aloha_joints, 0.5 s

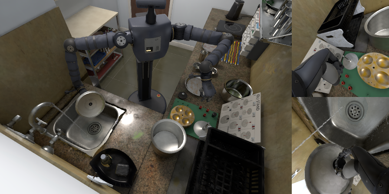R joints 25 94 -104 85 -121 -71 12, 327 -546 120, 82 40 41, 38 15 -91, 30, tips 14 27 124, 24 70 125, 6 74 125, -10 43 56, -22 42 51. L joints 97 50 -97 108 59 -71 69, 585 208 244, 1 0 -100, -100 -9 0, 0, tips 21 -44 80, 17 -47 124, 6 -44 75, -10 -40 66, -22 -39 60. Torso joints 770. Base. Camera 1012 -303 1028, -56 16 -81, 26 96 1
[1.693, 0.877, -1.701, 1.885, 1.032, -1.233, 1.213, 0.00, 0.021, -0.044, 0.080, 0.017, -0.047, 0.124, 0.006, -0.044, 0.075, -0.010, -0.040, 0.066, -0.022, -0.039, 0.060, 0.443, 1.648, -1.818, 1.482, -2.106, -1.245, 0.215, 0.32, 0.014, 0.027, 0.124, 0.024, 0.070, 0.125, 0.006, 0.074, 0.125, -0.010, 0.043, 0.056, -0.022, 0.042, 0.051, 0.770, 0.000, 0.000, 0.000]

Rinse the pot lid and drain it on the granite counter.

[1.693, 0.877, -1.701, 1.886, 1.032, -1.232, 1.213, 0.00, 0.021, -0.044, 0.080, 0.017, -0.048, 0.125, 0.006, -0.044, 0.074, -0.010, -0.040, 0.066, -0.022, -0.039, 0.060, 0.441, 1.625, -1.802, 1.411, -2.208, -1.303, 0.297, 0.16, 0.018, 0.055, 0.114, 0.022, 0.055, 0.121, 0.006, 0.060, 0.121, -0.010, 0.043, 0.056, -0.021, 0.041, 0.051, 0.770, 0.000, 0.000, 0.000]
